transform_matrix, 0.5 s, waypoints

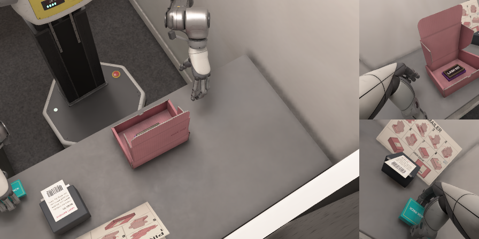R 451 -474 904, -1 -7 -100, 99 -11 0, 54, tips 13 14 134, 25 83 135, 6 84 135, -12 84 131. L 488 219 988, -10 -26 -96, -98 16 6, 104, tips 9 10 133, 25 -112 135, 6 -112 136, -12 -113 132. Base. Camera 958 -236 2170, -29 27 -92, 59 80 5
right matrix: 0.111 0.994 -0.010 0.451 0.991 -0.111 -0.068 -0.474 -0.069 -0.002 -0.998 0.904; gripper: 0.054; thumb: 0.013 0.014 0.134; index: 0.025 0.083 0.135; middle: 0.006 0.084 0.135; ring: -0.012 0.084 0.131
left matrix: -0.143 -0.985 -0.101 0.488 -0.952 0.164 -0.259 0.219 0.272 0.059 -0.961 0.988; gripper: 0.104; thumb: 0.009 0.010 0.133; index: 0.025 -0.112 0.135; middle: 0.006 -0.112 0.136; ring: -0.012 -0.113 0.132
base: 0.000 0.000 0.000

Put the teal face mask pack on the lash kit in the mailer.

right matrix: 0.110 0.994 -0.008 0.448 0.992 -0.110 -0.069 -0.396 -0.069 0.000 -0.998 0.976; gripper: 0.039; thumb: 0.013 0.023 0.134; index: 0.025 0.079 0.135; middle: 0.006 0.080 0.134; ring: -0.011 0.083 0.132
left matrix: -0.143 -0.985 -0.101 0.488 -0.952 0.164 -0.260 0.219 0.272 0.059 -0.960 0.988; index: 0.025 -0.113 0.135; middle: 0.006 -0.112 0.135
